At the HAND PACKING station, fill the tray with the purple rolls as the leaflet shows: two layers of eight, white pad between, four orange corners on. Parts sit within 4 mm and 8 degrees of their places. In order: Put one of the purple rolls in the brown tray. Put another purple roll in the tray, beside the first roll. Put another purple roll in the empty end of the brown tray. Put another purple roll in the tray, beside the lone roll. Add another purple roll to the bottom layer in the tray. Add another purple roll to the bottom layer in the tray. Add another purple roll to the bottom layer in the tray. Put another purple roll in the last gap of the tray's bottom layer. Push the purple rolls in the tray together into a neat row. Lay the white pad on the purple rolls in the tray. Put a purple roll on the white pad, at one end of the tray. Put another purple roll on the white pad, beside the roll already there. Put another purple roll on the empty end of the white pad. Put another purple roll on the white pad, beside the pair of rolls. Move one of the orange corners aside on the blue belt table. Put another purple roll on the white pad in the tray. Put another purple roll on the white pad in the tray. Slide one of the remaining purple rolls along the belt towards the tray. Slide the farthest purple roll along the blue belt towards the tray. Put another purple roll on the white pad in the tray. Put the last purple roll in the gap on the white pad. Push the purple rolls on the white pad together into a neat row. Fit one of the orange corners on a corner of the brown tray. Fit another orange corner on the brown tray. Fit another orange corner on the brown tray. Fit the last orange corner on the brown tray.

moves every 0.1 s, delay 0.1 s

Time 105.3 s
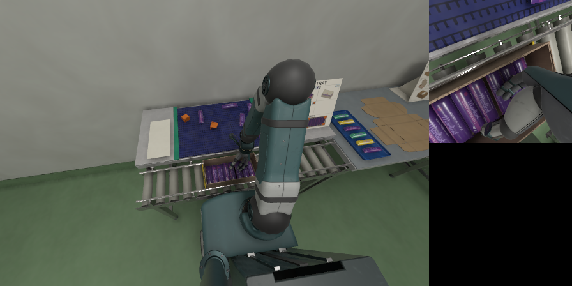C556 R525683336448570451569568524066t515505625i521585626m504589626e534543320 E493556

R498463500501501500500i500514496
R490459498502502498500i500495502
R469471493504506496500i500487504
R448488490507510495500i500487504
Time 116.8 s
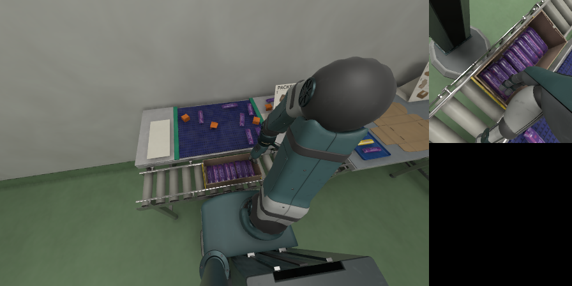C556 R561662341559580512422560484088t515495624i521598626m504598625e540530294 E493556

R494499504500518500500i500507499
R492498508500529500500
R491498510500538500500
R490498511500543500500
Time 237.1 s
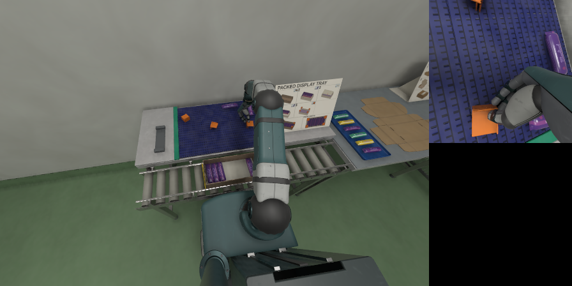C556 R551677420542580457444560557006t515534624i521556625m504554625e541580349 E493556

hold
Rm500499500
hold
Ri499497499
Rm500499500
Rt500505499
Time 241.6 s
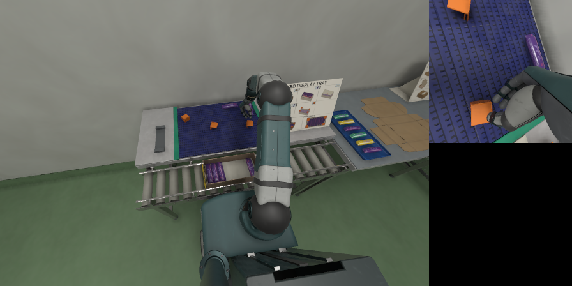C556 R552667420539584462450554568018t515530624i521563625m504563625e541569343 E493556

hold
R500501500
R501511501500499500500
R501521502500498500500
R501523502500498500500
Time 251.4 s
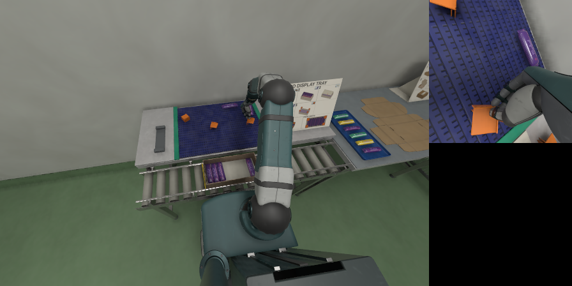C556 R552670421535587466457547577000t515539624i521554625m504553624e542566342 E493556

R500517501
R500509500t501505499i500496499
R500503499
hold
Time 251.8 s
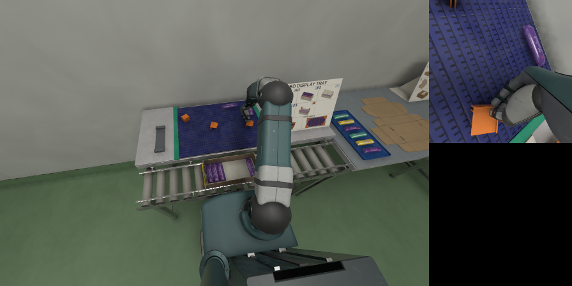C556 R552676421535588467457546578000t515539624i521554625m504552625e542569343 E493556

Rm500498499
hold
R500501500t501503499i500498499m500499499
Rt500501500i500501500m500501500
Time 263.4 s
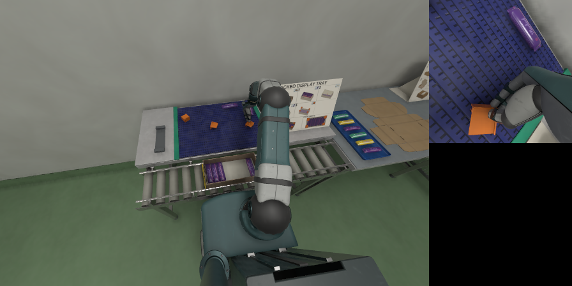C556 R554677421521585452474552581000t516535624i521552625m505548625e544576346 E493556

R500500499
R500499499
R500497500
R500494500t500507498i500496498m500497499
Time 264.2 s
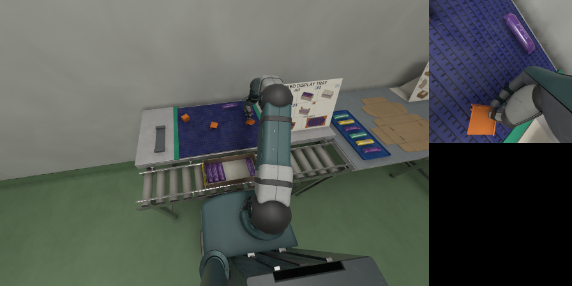C556 R554670421521586454474551582000t516536624i521551625m504547625e544572345 E493556

R500504498507500499500t500509497i500494498m500496498
R500517499
R500519501
R500513500
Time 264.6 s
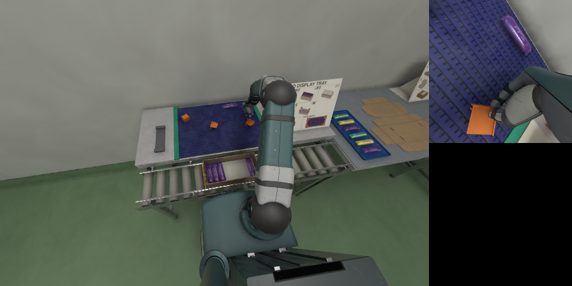C556 R554674421522589461475544586000t516536624i521551625m504546625e544568342 E493556

R500505500
hold
R500501500
hold
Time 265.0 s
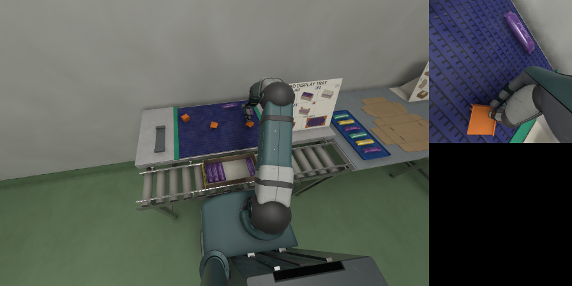C556 R554676421522589461475544586000t516536624i521551625m504546625e544570343 E493556

Rt500507498i499495498
Rt500502499i500498499m500499499
Rt500499500i500501500m500501500
Rt500497500i500504500m500504500
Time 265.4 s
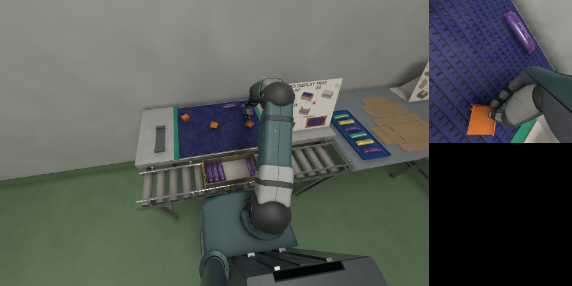C556 R554676421522589461475544586000t516535624i521551625m504546625e544570343 E493556

Rt500495500i500506500m500506500
Rt500490500i500512500m500515501
Rt500494500i500510500m500514500
Rt500500501i500506500m500511500
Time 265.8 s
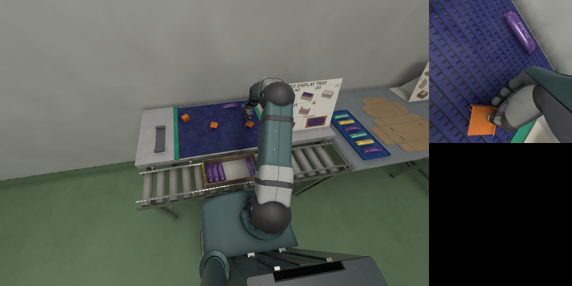C556 R554676421522589461475544586014t515528624i521560625m504556625e544570343 E493556

Rt500503500
hold
Ri500500501
R500499500
R500497500
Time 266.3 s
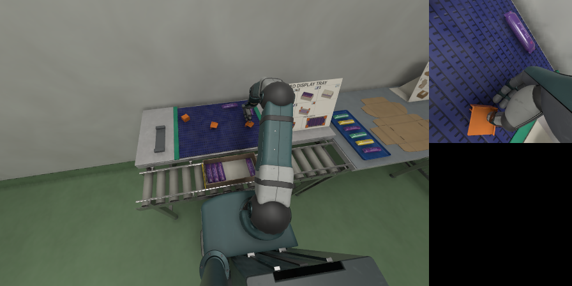C556 R554676421522589461475544586018t516530624i521563625m504564625e544570343 E493556

R500489500
R500481500500501500500
R501474500496503501500
R502474501492506502500
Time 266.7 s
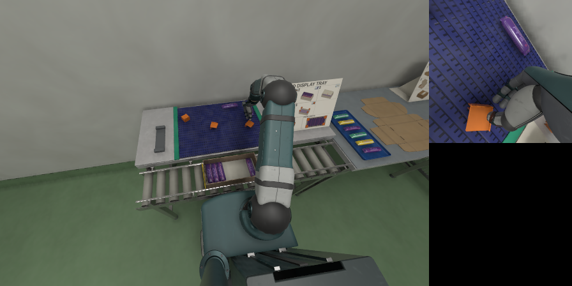C556 R554670421521589460476545586018t516530624i521563626m504564625e544567342 E493556

R502489502493506502500
R501505501495504501500
R500507500
hold
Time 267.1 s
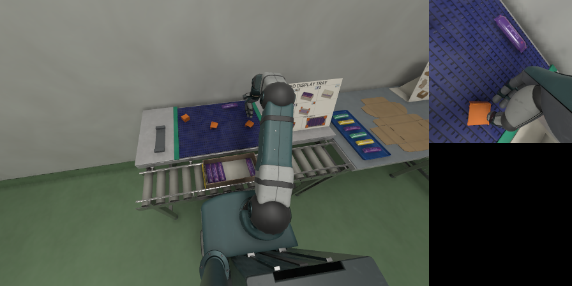C556 R555667421516585450481552583018t516530624i521563626m504564625e544570343 E493556

hold
R502504499500507501500
R504510499500513501500
R503516499500510501500
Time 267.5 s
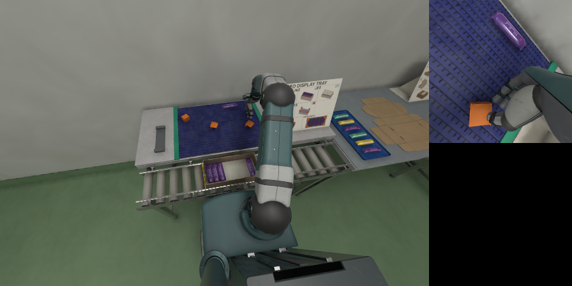C556 R555668421512585449486552584018t516530624i521563626m504564625e545571344 E493556

R501519500500505500500
R500518500500502500500
R500514500
R500507499
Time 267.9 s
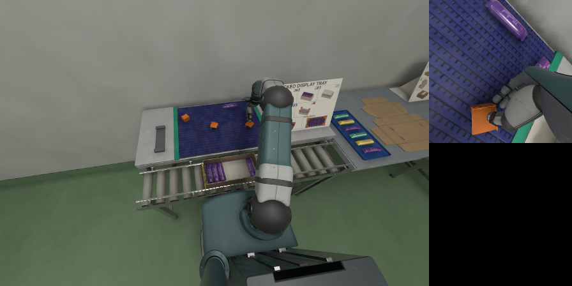C556 R555676421508585448492552585018t516530624i521563626m504564625e546575346 E493556

R500503499
R500500500
hold
Rt500504500i500494499m500496500
hold
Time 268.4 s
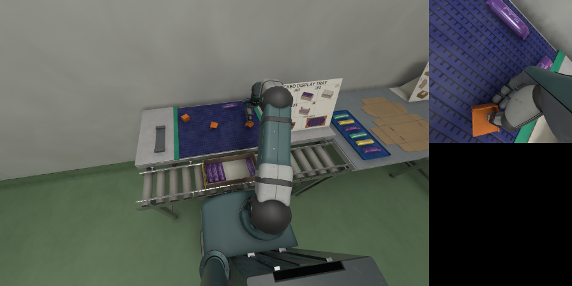C556 R555677421508585449492552585018t516530624i521563626m504564625e546575346 E493556

R500500501i500494499m500496500
Rt500498500i500500501m500496500
Ri500502500m500496500
Rm500496500
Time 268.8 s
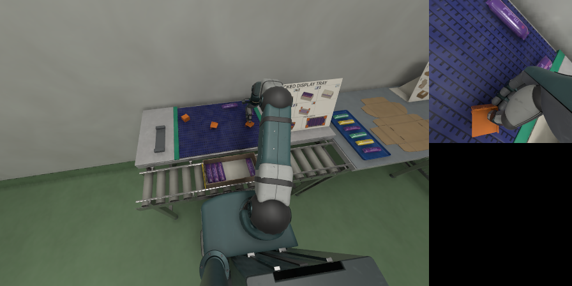C556 R555677421508585449492552585011t515532624i521558626m504558625e546576346 E493556

Ri500501500m500495500
Rm500496500
Ri500501500m500495500
Rt500504499i500498499m500500499
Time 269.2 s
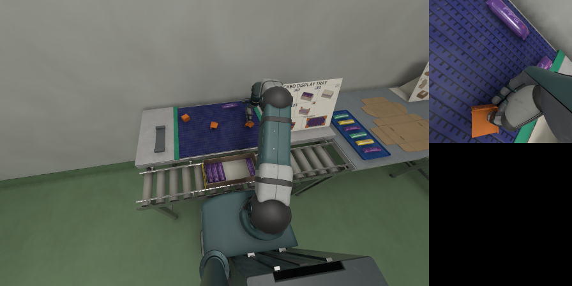C556 R555677421508585449492552585011t515530624i521560626m504553625e546576346 E493556

Rt500508498i500495498m500500499
hold
hold
hold
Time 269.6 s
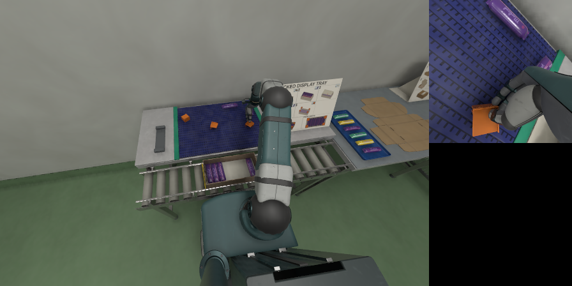C556 R555677421508585449492552585004t515535623i521557624m504552624e546576346 E493556

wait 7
R500499500
R500498500
R500497500t501502500
R500494500t501502500
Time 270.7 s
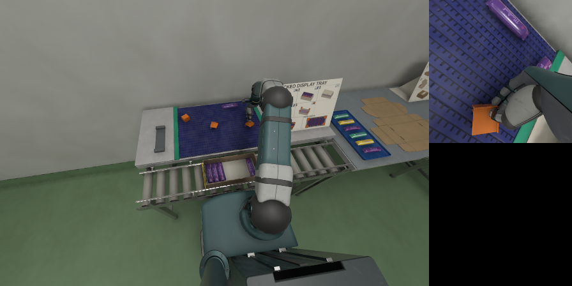C556 R555676421508585449492552585002t515537623i521556624m504552624e546575346 E493556

R500487500t501503500i499498500m500499500
R501481500501500500500t501504499i499497500m500498500
R501482500506500499500t500505499i500496499
R501490500510501499500i500495498m500497499
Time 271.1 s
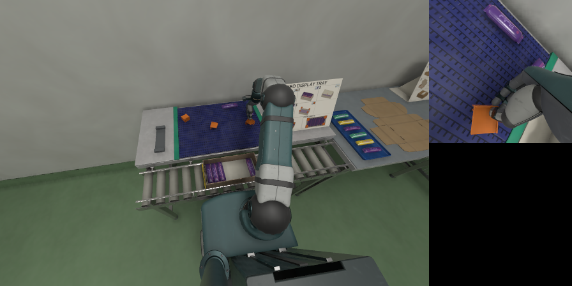C556 R556670421508586450492550586000t516538623i521555624m504552624e546572344 E493556

R501504500507501499500t500505498i500495498
R501517501503500500500t500505498
R501519501t500502500i500498500m501499500
R500513500t500502500
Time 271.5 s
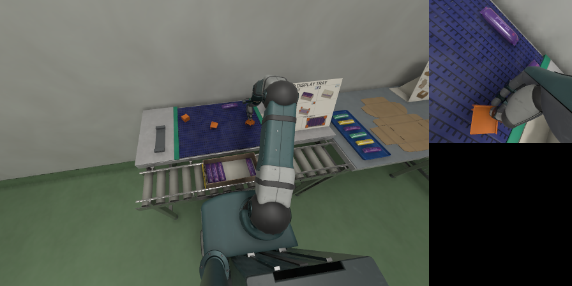C556 R556674421509590458494543590000t516539623i521554624m504551624e545568342 E493556

R500505500
Rt500504499i500497499m500498499
R500501500
hold
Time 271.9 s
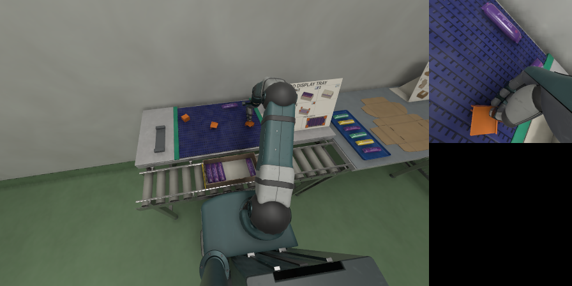C556 R556676421509590458494543590000t515538624i521554624m504551625e546570343 E493556

R500500500500500500500t500503499i500498500
Rt500501500i500499500m500499500
Rt500499500i500501500m500501500
R500501499t500497500i500504500m500504500
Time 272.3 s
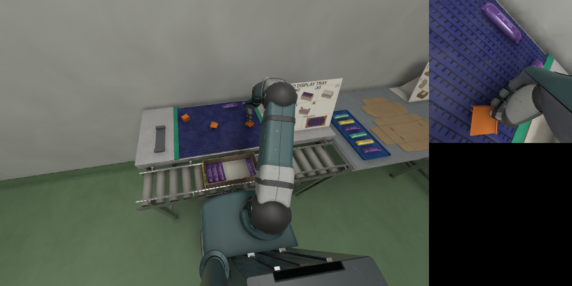C556 R556676422509590458494543590000t515538624i522553625m504550625e546570343 E493556

Rt500495500i500506500m500506500
R500500500t500492500i500508500m500512500
Ri500506501m500510501
Rt500497501
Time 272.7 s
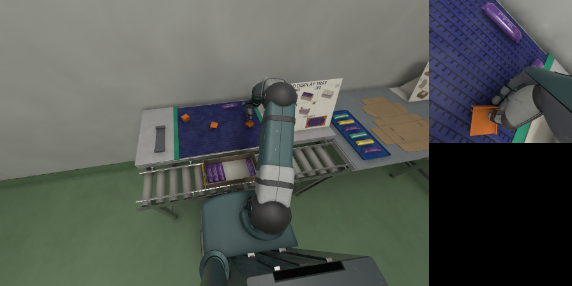C556 R556676421509590458494543590013t515532624i522560624m504559624e546570343 E493556

hold
hold
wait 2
R500497500
R500490500
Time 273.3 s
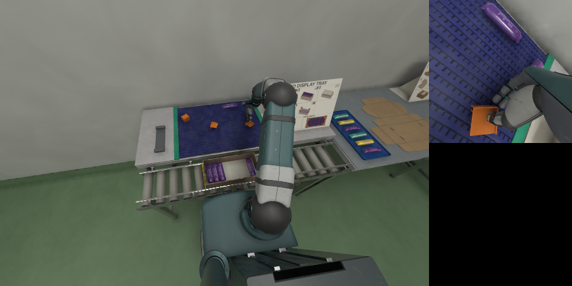C556 R556676421509590458494543590018t515530625i522563625m504563625e546570343 E493556

R500481500
R500473500500502500500
R501472499500504501500
R501487500500504501500
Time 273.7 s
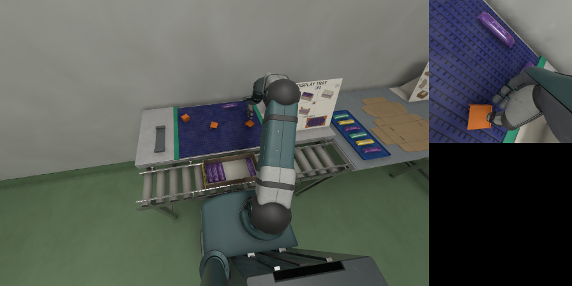C556 R556667421508590458495542590018t515530625i522563625m504563625e545566341 E493556

R501503500500503501500
R501507500
R500503500500501500500
hold
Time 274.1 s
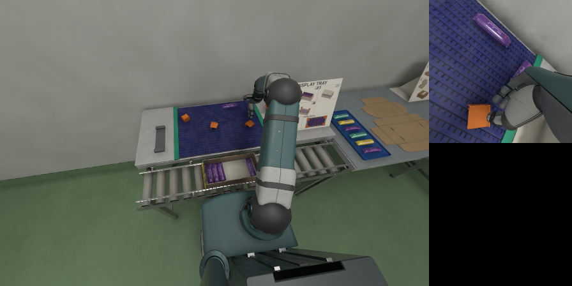C556 R556667421505591458498542591018t515530625i522563625m504563625e545565340 E493556

hold
R502506500500506501500
R504512500500511502500
R503516500500508502500
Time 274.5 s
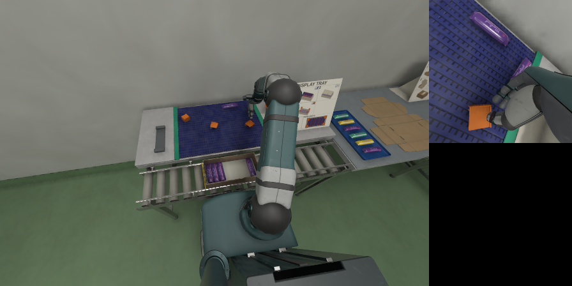C556 R556668421501591458504542591018t515530625i522563625m504563625e546565341 E493556

R501518500500503501500
R500517500
R500513500
R500506500501500500500
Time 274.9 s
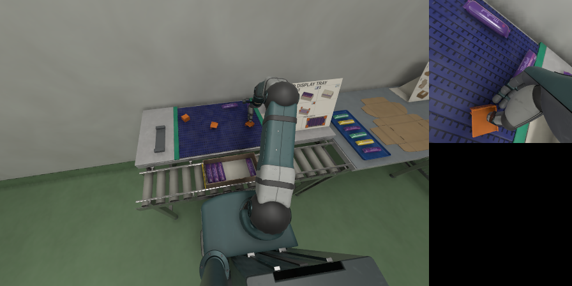C556 R557676421498590457508543590018t515530625i522563625m504563625e547569343 E493556

R500502500
hold
hold
Rt500507500i500495500m500495500
hold
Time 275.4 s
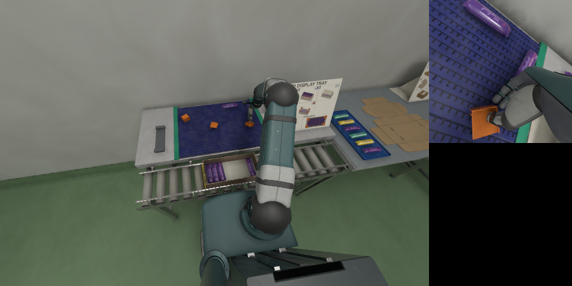C556 R557677421498591458508542590018t515530625i522563625m504563625e547570343 E493556

Ri500494500m500495500
Rt500508499i500494500m500495500
Rt500508499i500494500m500495500
Rt500509499i499500500m500495500
